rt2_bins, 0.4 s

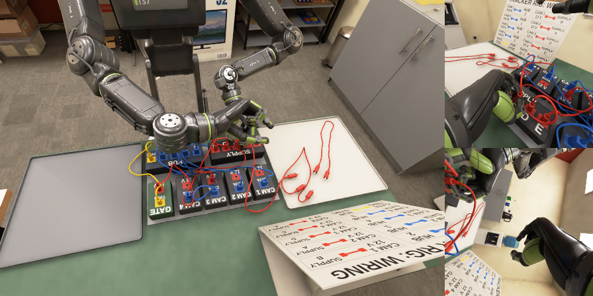R 569 208 242, 44 84 -31, -83 51 22, 13, tips 15 27 124, 15 67 125, 6 43 74, -10 41 66, -22 39 59. L 475 178 66, 59 -38 -71, -57 -82 -3, 2, tips 18 -34 106, 21 -57 108, 7 -45 63, -10 -43 56, -22 -42 51. Base. Camera 848 23 625, -54 16 -82, 21 98 5

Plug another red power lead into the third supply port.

0 128 128 128 128 128 128 220 128 128 128 128 128 128 128 128 128 128 128 128 128 128 128 128 128 128 128 128 128 255 129 125 126 129 131 126 128 128 128 128 128 128 128 128 128 128 128 128
